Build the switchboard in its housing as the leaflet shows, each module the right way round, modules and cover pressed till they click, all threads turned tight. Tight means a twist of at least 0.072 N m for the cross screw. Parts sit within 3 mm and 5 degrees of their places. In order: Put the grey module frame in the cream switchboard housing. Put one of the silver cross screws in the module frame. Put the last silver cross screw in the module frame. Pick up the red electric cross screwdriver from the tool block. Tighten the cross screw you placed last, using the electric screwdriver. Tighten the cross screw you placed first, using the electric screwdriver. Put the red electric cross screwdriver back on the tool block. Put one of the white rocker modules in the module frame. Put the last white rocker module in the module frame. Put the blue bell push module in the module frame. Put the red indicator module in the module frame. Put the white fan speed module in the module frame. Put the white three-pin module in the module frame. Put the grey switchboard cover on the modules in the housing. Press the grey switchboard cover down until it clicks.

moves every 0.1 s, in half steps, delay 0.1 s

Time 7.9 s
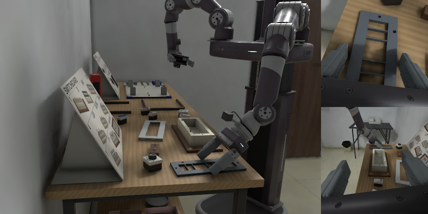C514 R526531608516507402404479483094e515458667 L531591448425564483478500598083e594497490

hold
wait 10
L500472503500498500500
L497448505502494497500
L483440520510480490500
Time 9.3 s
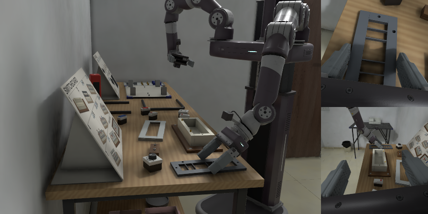C514 R526531608516507402404479483094e515458667 L531590448425564483477500597083e594495490

L473444539515464481500
L469448554515454479500e466436594
L472452561512450479500
L480452571507442483500
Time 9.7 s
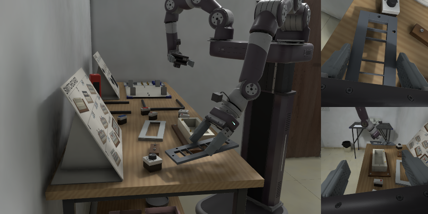C514 R526531608516506402404479483094e515458667 L526579454437573474457495590083e586478498

Re499500502 L483460576503444485500e514514634
L489472582500446490500e499512607
L492466575489436492500e475494595
L489460578480432498500e463490589
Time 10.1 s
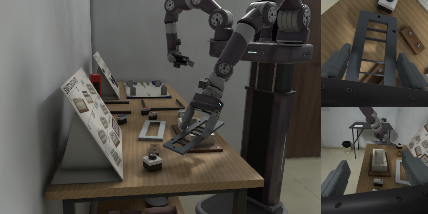C514 R526531608516507402404479483094e515458667 L522572472462581456423499564083e586477528

L496476583480440501500e457500575
Re499500502 L505490584483444503500e462518569
L508496586483446503500
Re499500502 L513500587482448505500e454528563
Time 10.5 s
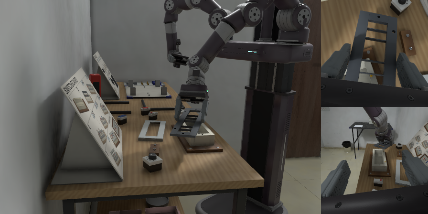C514 R526531608516506402404479483094e515458667 L521568488484575436404503528083e580478539

L514502585482450505500
L511504571487460505500
L509504553490470503500
L508502527e479510517
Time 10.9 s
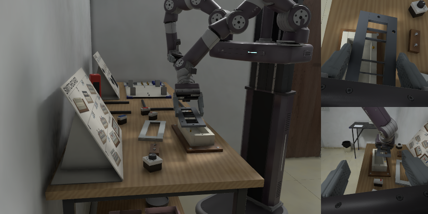C514 R526531608516507402404479483094e515458667 L523568506506567426400501493083e572484552

L504500508499496502500e487496505
hold
hold
Re505500496 L518506505
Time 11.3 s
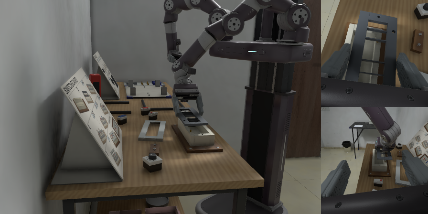C514 R526531608516506402404479483094e514458668 L524569509510565425401500486083e569485554

L532516510
L532520510500498500500
L524522507500498500500
L515520506
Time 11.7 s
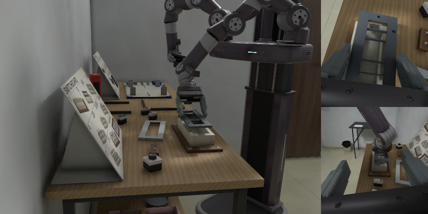C514 R526531608516507402404479483094e515458667 L528572511511565425401499486083e571486555

L508516503
L504512501
L503512500
L503512500
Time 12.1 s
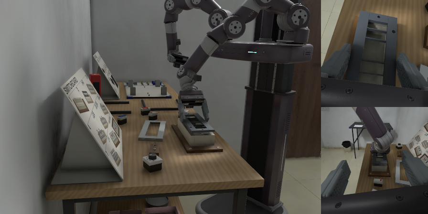C514 R526531608516507402404479483094e515458667 L530576511511565425401500485083e571489555

L503510500
L503506500
hold
hold
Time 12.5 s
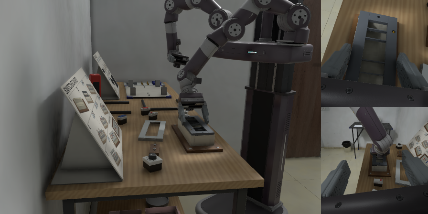C514 R526531608516506402404479483094e515458667 L530578511511565424401499485083e571491555

L503498500500500500500
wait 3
L503498500500500500511
hold
hold
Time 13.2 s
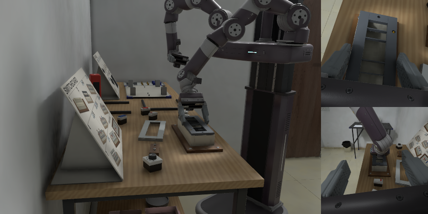C514 R526531608516506402404479483094e515458667 L530579511511565424401499485085e571491555

hold
L501492498
L501474498500502500500
L491458489501510498488
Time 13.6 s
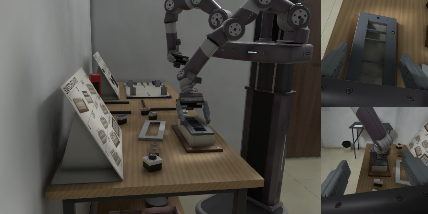C514 R526531608516506402404479483094e515458667 L530577511511565424401499486094e571490555

L469452468501526498500
L447460446500538500491
L434474430500542500500
L426486421502540501496
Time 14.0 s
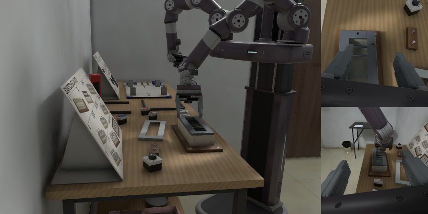C514 R526531608516506402404479483094e515458667 L522569503495565424400500506073e572482552

L422496419502538501500
L424506420499536502500
L426514421499536502500
L428522425500538503500
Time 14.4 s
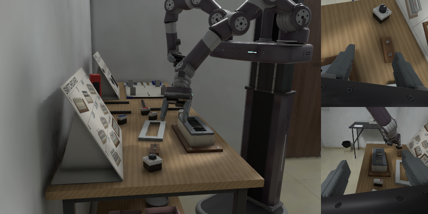C514 R526531608516507402404479483094e515458667 L503569483473565429407501536069e570488538

L434532434500538503500
L446538445500536503500
L462534464500530503500
L478526480500522503500
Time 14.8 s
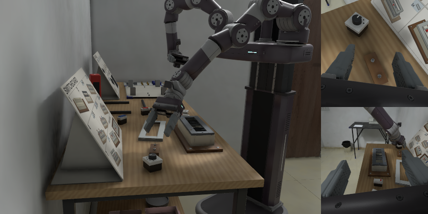C514 R526531608516507402404479483094e515458667 L491576472458565437417501556069e568496530

L491512491
L500502497500504503500
hold
hold
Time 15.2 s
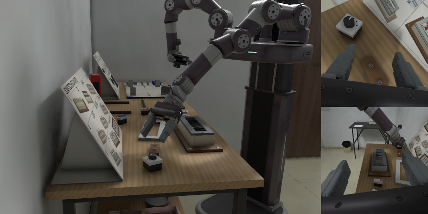C514 R526531608516506402404479483094e515458667 L489578470453565440421500562069e569501527

L504522501499500502460
L504544501499502502460
L504546501500502500468
L503534500
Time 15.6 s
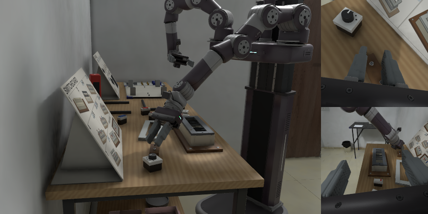C514 R526531608516507402404479483094e515458667 L489584470453565440422500562025e569507528

L503520500e496514499
Le496500499
hold
L504502501
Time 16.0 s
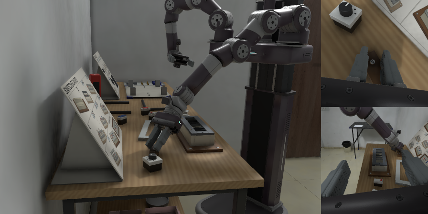C514 R526531608516506402404479483094e515458667 L489588470452564440422500562025e569510527

hold
L504502501500500500475
hold
hold
hold
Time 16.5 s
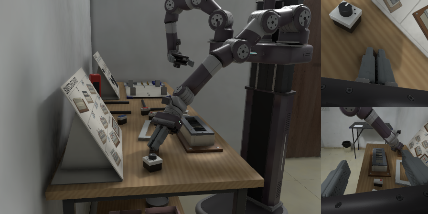C514 R526531608516506402404479483094e515458667 L489588470452564440422500562008e569511527

hold
hold
hold
hold
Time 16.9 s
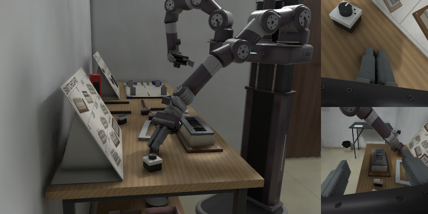C514 R526531608516506402404479483094e515458667 L489588470452564440422500562008e569511527

L504480501
L508456503500496500500e490442498
L519430508500488500500
L536416518500480500500
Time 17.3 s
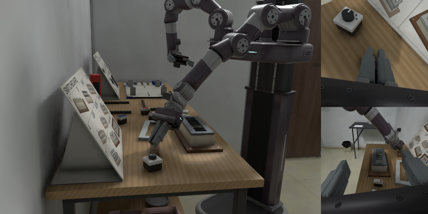C514 R526531608517506402404479483094e515458667 L490579471454564438420500560008e568500528

L558416528501474498500
L574424537501470498500
L587444546500468497500
L595464552500466497500
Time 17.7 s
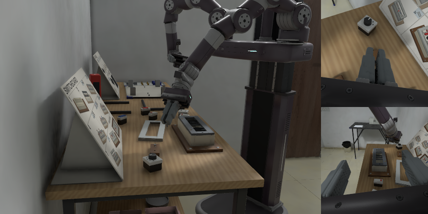C514 R526531608517506402404479483094e515458667 L502565478464564432411499546008e570483532

L600484555500466497500
L600500555500466497500
L594518551500466497500e514498536
L582532543500468497500
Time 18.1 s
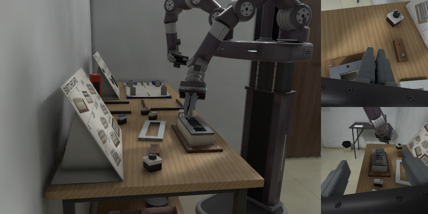C514 R526531608517506402404479482094e515458667 L522563490481564426403499524008e574472541

L561536531498472499500
L541532521500480500500
L524518512501490498500
L509504504501496498500
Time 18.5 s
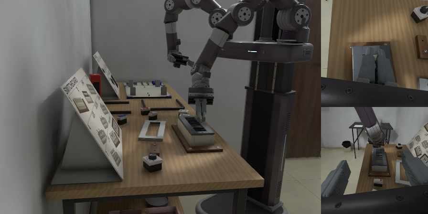C514 R526531608516507402404479483094e515458667 L533571496494564424400500507008e575476546

hold
hold
L501500484
L501502467
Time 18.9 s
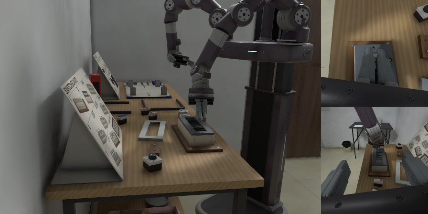C514 R526531608516506402404479483094e515458667 L534571495496565424400500506008e575477545

L501502460
L502502462499500502500
L501506471
L503510482
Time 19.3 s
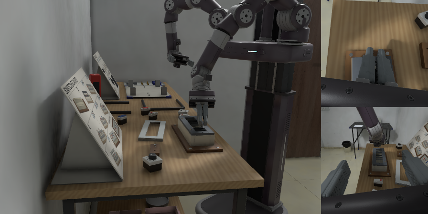C514 R526531608516507402404479483094e515458667 L534572488496564424400500506008e575478542

L503506492
hold
hold
hold
L503502500
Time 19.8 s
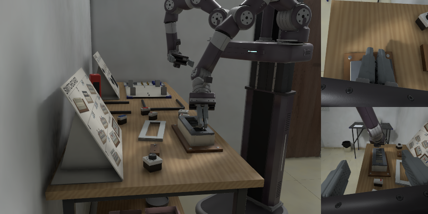C514 R526531608516506402404479483094e515458667 L533573486496564423400500506008e575480540

L503506500
L503510500
L503510500
L500508500
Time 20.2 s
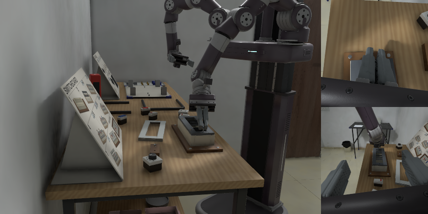C514 R526531608516506402404479483094e515458667 L534575486496564423400500506008e575481540

L503498500
hold
hold
hold
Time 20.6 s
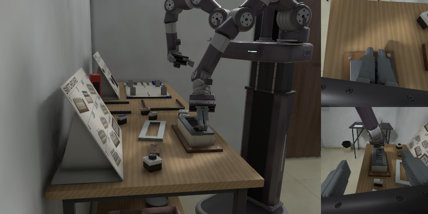C514 R526531608516506402404479483094e515458667 L534575486496564423400500506008e575481540

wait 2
L502500501
L500502500
L502504501
L503498500
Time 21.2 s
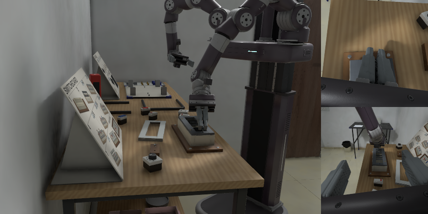C514 R526531608516506402404479483094e515458667 L533575486496564423400500506008e574482540

hold
hold
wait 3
L501494498
L502490497502498501500
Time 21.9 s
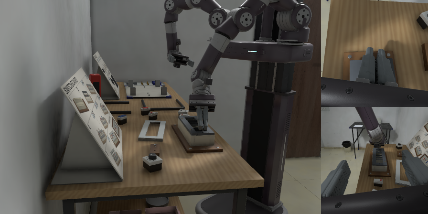C514 R526531608516506402404479483094e515458667 L533575486496564423400500506008e575481540

L502490497
L503496500
hold
hold
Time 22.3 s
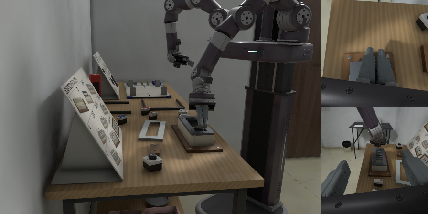C514 R526531608516506402404479483094e515458667 L533573486496565424400500505008e575480540

hold
L503502500
L503506500
L503506500
L502506501
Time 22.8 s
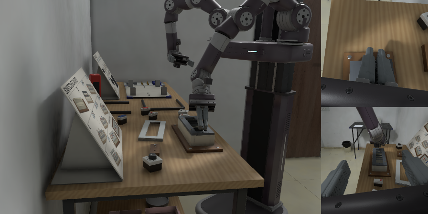C514 R526531608516506402404479483094e515458667 L533575486496565424400500505008e574481540

L502506501
L503498500
hold
hold
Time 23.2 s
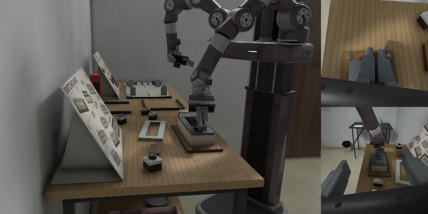C514 R526531608516506402404479483094e515458667 L533575486496565424400500505008e574482540

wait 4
L503500500
L503502500
L503506500
hold
L503496500
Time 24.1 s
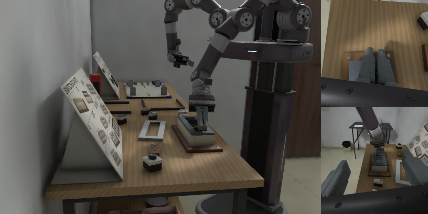C514 R526531608516506402404479483094e515458667 L533575486496565424400500505008e574482540

L503492500
hold
hold
hold
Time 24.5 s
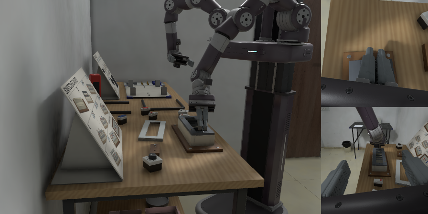C514 R526531608516506402404479483094e515458667 L533575486496565424400500505008e574481540

hold
L503496500
L503492502
L503490502
L502492504498502499500
L503496502
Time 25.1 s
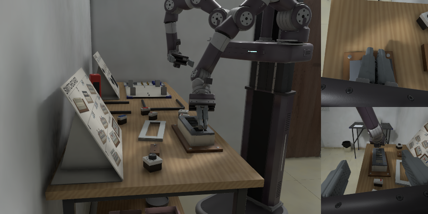C514 R526531608516506402404479483094e515458667 L533574486496565424400500505008e575480540

hold
L503498500
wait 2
L503502500
L503506500
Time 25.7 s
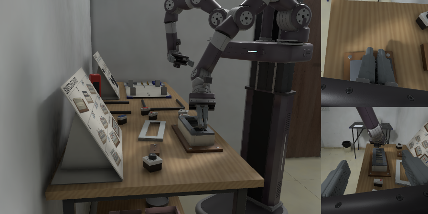C514 R526531608516506402404479483094e515458667 L533574486496564423400500506008e575480541

L503508500
L503506500
L503506500
L503498500
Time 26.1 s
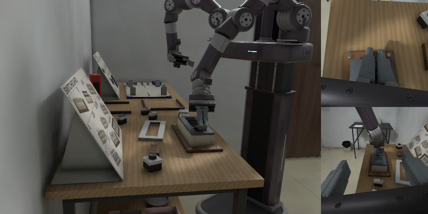C514 R526531608516506402404479483094e515458667 L533575486496564423400500506008e574482540

hold
hold
hold
hold
hold
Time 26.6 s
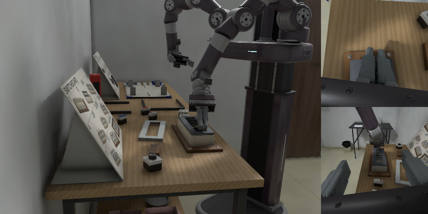C514 R526531608516506402404479483094e515458667 L533575486496564423400500506008e574481540

L502500501
L502502501
L503504500
L503498500
hold
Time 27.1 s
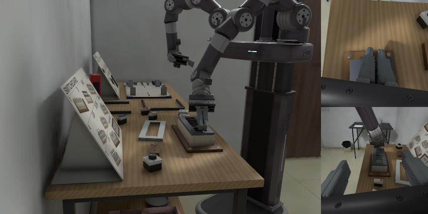C514 R526531608516506402404479483094e515458667 L533575487496564423400500506008e574482541

hold
hold
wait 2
L503496500
L503494500
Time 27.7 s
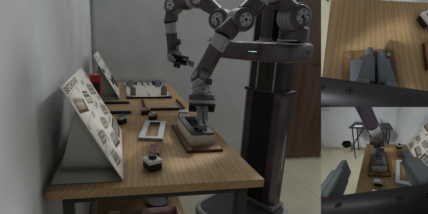C514 R526531608516506402404479483094e515458667 L533575486496564423400500506008e574481540

L504492498499498502500
L505492496
hold
hold
